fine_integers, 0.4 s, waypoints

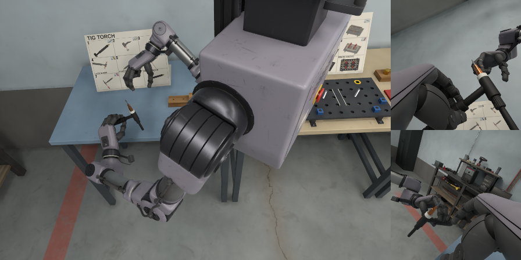R 541 -76 1138, -7 35 -93, 47 83 28, 56, tips 15 11 125, 23 80 126, 5 83 126, -11 40 66, -27 38 59. L 553 57 1051, 36 -90 -24, -46 5 -88, 14, tips 16 -31 124, 22 -60 125, 5 -60 125, -12 -59 122, -30 -55 109. Base. Camera -118 420 1803, 40 -49 -78, -83 -56 -7
54094,-7643,113781,-7024,-28563,-4975,5563,1491,1064,12481,2347,7993,12560,500,8261,12551,-1133,4047,6632,-2706,3770,5949,55304,5653,105104,9575,-22579,19151,1431,1560,-3064,12409,2160,-6016,12543,500,-5973,12518,-1183,-5906,12176,-2977,-5518,10930,0,0,0

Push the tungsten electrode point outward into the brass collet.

53394,-12764,103821,-13107,-27344,-2278,3872,1490,1960,12481,2298,7172,12568,500,7173,12551,-1113,3983,6709,-2698,3770,5994,58449,8190,104886,12737,-22529,16155,0,2110,-6961,10504,1961,-3821,11552,500,-4787,11930,-1287,-5533,12046,-3015,-5502,10929,-4,10,-5
